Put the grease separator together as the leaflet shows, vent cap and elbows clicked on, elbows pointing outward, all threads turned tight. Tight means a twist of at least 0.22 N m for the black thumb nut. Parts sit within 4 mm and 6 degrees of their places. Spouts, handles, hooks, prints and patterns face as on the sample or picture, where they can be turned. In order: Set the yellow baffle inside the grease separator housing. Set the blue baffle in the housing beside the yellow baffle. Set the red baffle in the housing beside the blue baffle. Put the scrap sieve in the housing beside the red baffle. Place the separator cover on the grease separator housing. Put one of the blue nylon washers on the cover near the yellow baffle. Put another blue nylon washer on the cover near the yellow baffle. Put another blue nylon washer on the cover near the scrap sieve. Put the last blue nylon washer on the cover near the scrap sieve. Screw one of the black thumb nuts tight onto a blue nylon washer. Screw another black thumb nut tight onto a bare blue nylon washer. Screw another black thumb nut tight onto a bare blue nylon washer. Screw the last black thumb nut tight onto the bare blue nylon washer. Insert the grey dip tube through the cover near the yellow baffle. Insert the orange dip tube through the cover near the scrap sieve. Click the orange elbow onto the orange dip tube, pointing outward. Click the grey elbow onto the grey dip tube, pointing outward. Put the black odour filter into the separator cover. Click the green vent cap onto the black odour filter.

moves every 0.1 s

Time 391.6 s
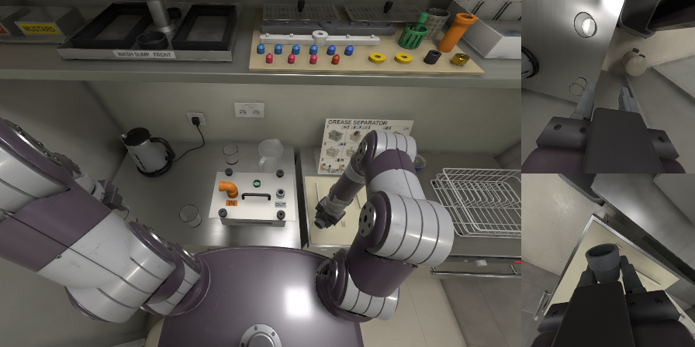C556 R565709329500600500432500574044e561583316 L401643305500600500514500401044e442538274

R492489503500519500500
R492489502500519500500
R492488503500519500500
R493489503500519500500
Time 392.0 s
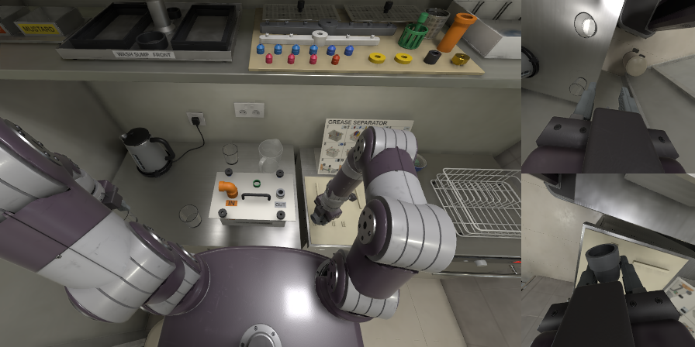C556 R561703331501600500459500591044e558579314 L401643305500600500514500401044e442538274

R493489503500519500500
R492489502500520501500
R492489503500520501500
R492489503500519500500
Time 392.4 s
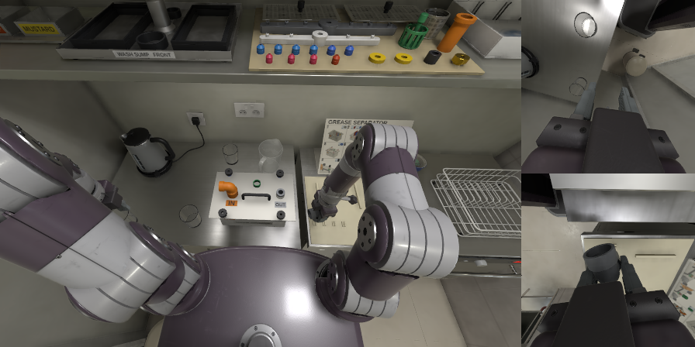C556 R558699333500600500487500599044e555575313 L401643305500600500514500401044e442538274

R493489502500519500500
R493489502500519500500
R492489503500519500500
R492489503500519500500
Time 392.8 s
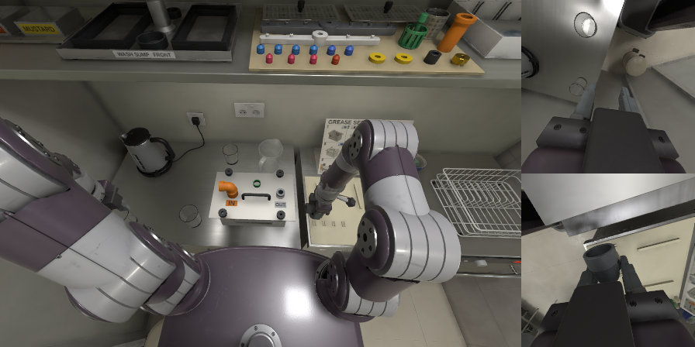C556 R555695334500600500511500599044e552572311 L401643305500600500514500401044e442538274

R493489503500519500500
R493490502500519500500
R493489503500519501500
R492489503500519501500
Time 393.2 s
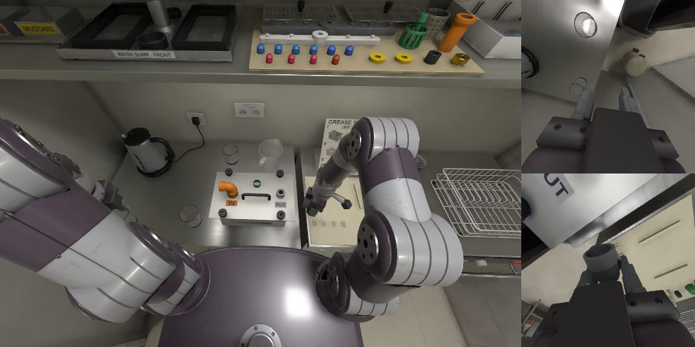C556 R552691335501600500538500592044e550568309 L401643305500600500514500401044e442538274

R492489502500520500500
R493489502500520500500
R493489503500519500500
R493489503500519500500
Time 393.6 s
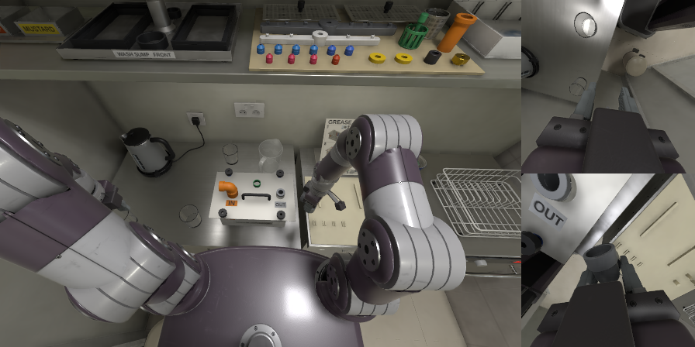C556 R548686337501600500566500575044e548565307 L401643305500600500514500401044e442538274

R492489503500519500500
R492489503500519500500
R493489503500519501500
R493489502500519501500
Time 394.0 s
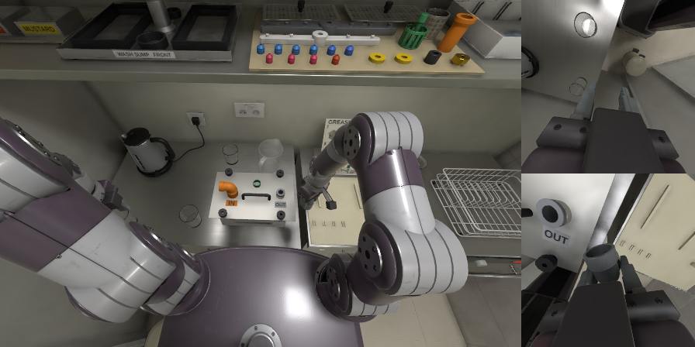C556 R545681338501600500584500554044e546563306 L401643305500600500514500401044e442538274

R493489503500520500500
R493489503500520500500
R492489503500519500500
R492489502500519500500
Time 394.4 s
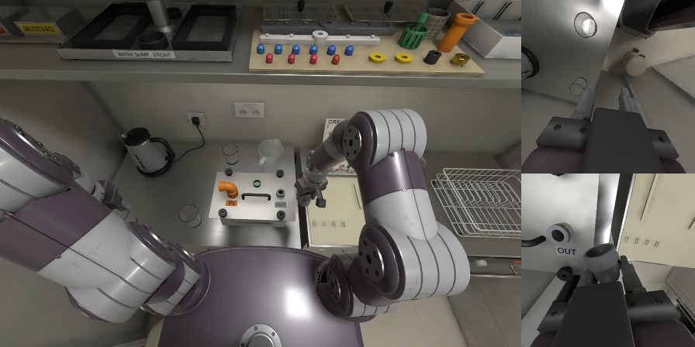C556 R542677339500600500595500531044e544560304 L401643305500600500514500401044e442538274

R493489503500519500500
R493489502500519500500
R493489503500519500500
R493489503500519501500
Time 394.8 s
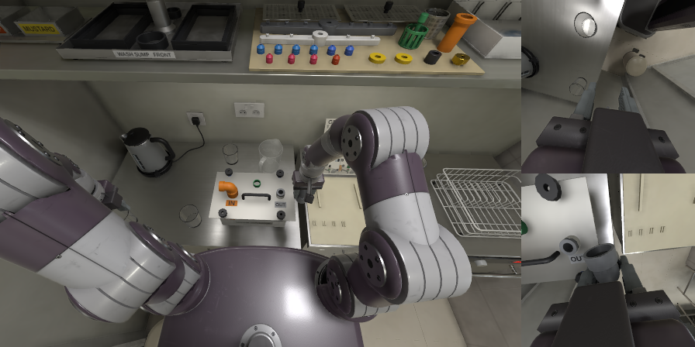C556 R538672341501600500600499500044e543558302 L401643305500600500514500401044e442538274

R492489503501519501500
R492489502500520500500
R493489502500520500500
R493489503500519500500
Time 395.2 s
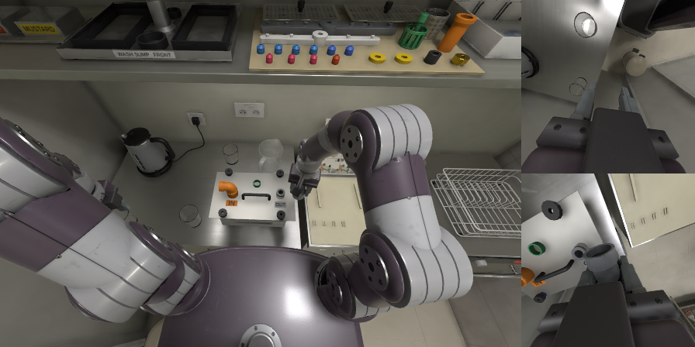C556 R535668342501600500597499475044e541556300 L401643305500600500514500401044e442538274

R493489503500519500500
R493489503500519500500
R493489503500519500500
R493489502500519500500
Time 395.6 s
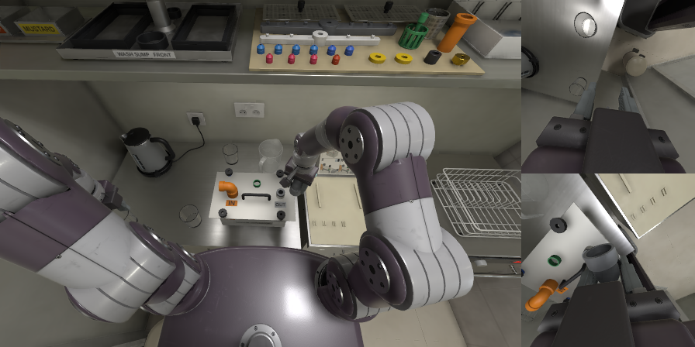C556 R531663344501600500584499446044e540554299 L401643305500600500514500401044e442538274

R493489502500519500500
R493489503501519501500
R492489503501520501500
R493489503500519500500
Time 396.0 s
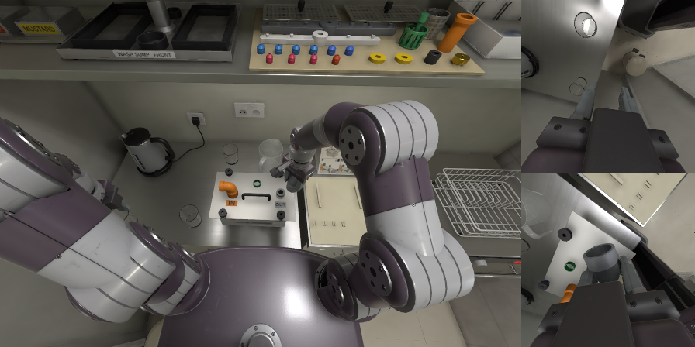C556 R528659345500600500565500424044e539553297 L401643305500600500514500401044e442538274

R493489503500519500500
R493489503500519500500
R493489502500520500500
R493489502500519500500
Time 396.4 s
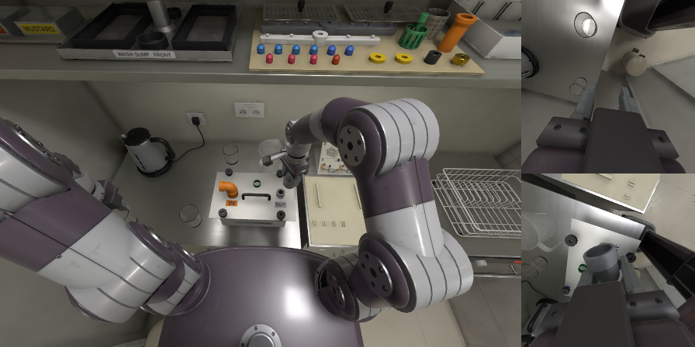C556 R525655347501600500542500409044e538552296 L401643305500600500514500401044e442538274

R493489503500519500500
R493490502500519500500
R493492502500520500500
R493496503500519501500
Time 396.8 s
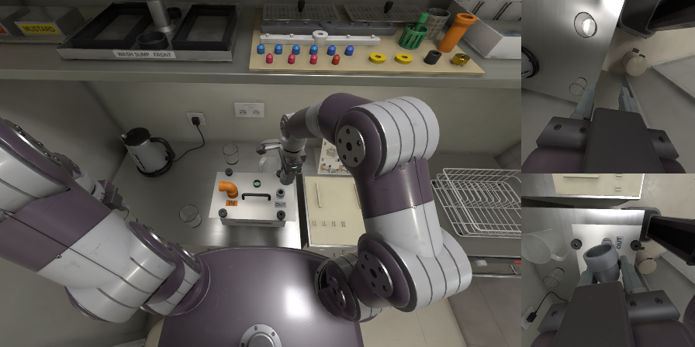C556 R521651348501600500514500401044e537551296 L401643305500600500514500401044e442538274

R494506502500516501500
R496516501501512500500
R498523500501507500500
R499524500
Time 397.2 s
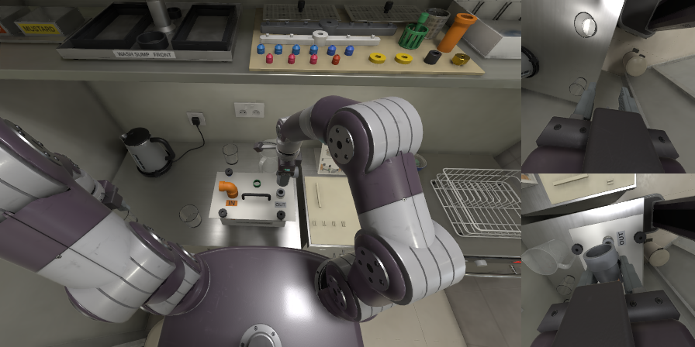C556 R519656349501600500496500400044e535554299 L401643305500600500514500401044e442538274

R501516499
R501506499
hold
hold
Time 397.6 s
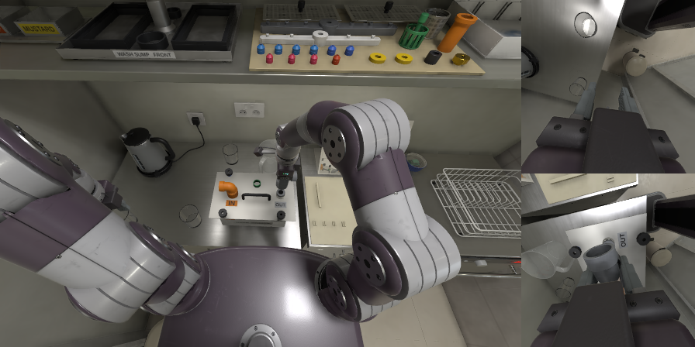C557 R519661349500600500496500400044e535556301 L401643305500600500514500401044e442538274

hold
hold
hold
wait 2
R501513498500500499500
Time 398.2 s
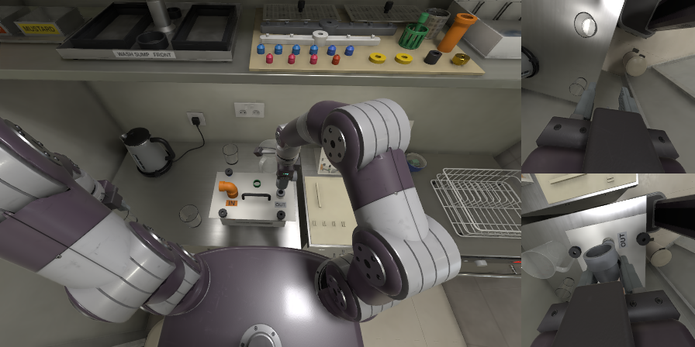C556 R519661349500600501496501400044e535556301 L401643305500600500514500401044e442538274

R501526498
R501530498
R501526499500500500500
R502519499
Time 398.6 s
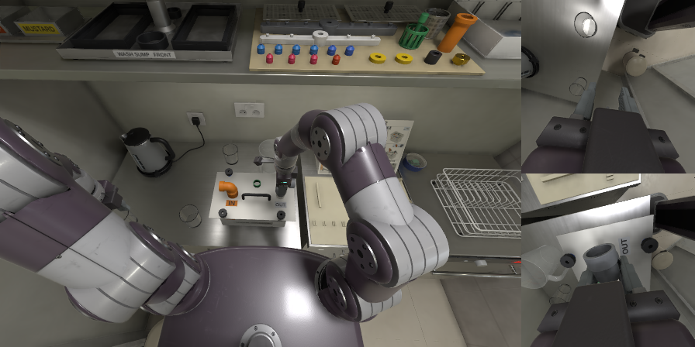C557 R519673348502600499496499400044e533561307 L401643305500600500514500401044e442538273

R502512499
hold
hold
R500499499
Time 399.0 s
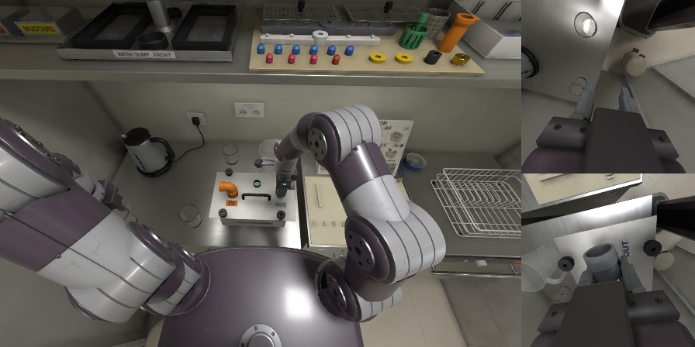C556 R519675349501600500496500400044e532563309 L401643305500600500514500401044e442538274

hold
R501500499
R501502499
R502505499
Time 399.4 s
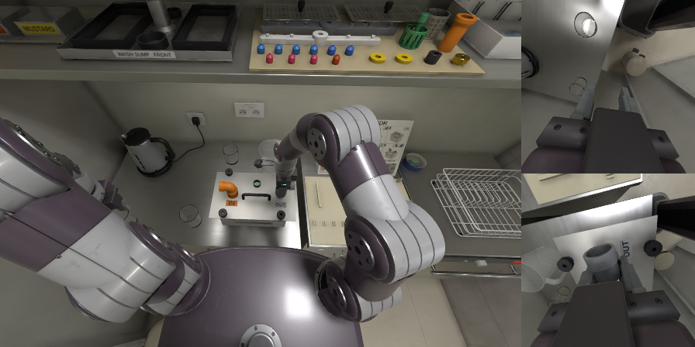C556 R519676349501600500496500400044e532564309 L401643305500600500514500401044e442538274

R501506499
R501505499
hold
hold
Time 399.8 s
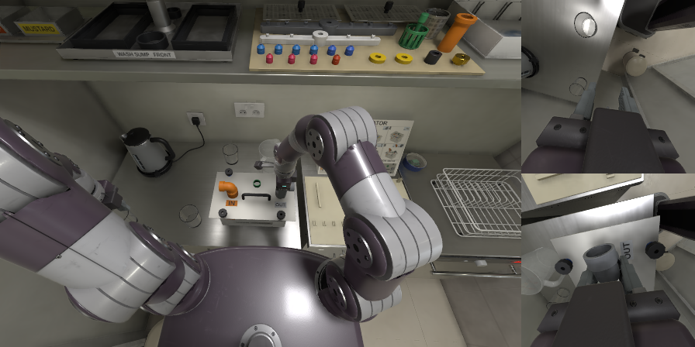C557 R519678349502600500496500400044e532565310 L401643305500600500514500401044e442538273

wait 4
R502499499
hold
hold
hold
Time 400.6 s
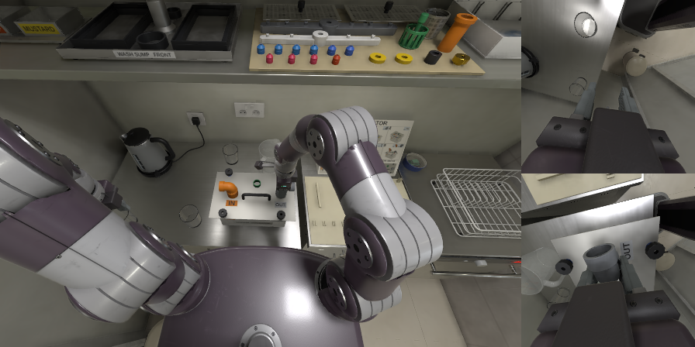C556 R519678349501600500496500400044e532565310 L401643305500600500514500401044e442538274

R501506499
R501512499
R501513499
R501511499
